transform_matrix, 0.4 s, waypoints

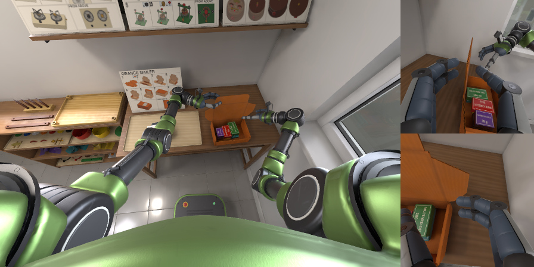R 630 -389 994, 78 8 -62, 23 -96 16, 78, tips 0 -103 127, 12 -8 133, -12 -8 133. L 662 -128 1079, 18 -98 -11, -98 -19 9, 29, tips 0 24 145, 12 -23 146, -12 -23 146. Base. Head -2 60. Camera 102 -4 1665, 50 -2 -87, -3 -100 0
right matrix: 0.584 0.227 0.780 0.630 0.264 -0.961 0.083 -0.389 0.768 0.157 -0.621 0.994; gripper: 0.078; thumb: 0.000 -0.103 0.127; index: 0.012 -0.008 0.133; middle: -0.012 -0.008 0.133
left matrix: 0.108 -0.978 0.180 0.662 -0.089 -0.190 -0.978 -0.128 0.990 0.090 -0.107 1.079; gripper: 0.029; thumb: 0.000 0.024 0.145; index: 0.012 -0.023 0.146; middle: -0.012 -0.023 0.146
base: 0.000 0.000 0.000
head: -0.034 1.046

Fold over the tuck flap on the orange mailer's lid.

right matrix: 0.632 0.171 0.756 0.627 0.110 -0.985 0.131 -0.405 0.767 0.000 -0.642 1.004; thumb: 0.000 -0.104 0.127; index: 0.012 -0.009 0.133; middle: -0.012 -0.009 0.133
left matrix: 0.096 -0.978 0.183 0.662 -0.089 -0.191 -0.977 -0.128 0.991 0.078 -0.106 1.079; gripper: 0.030; thumb: 0.000 0.024 0.146
head: -0.037 1.044
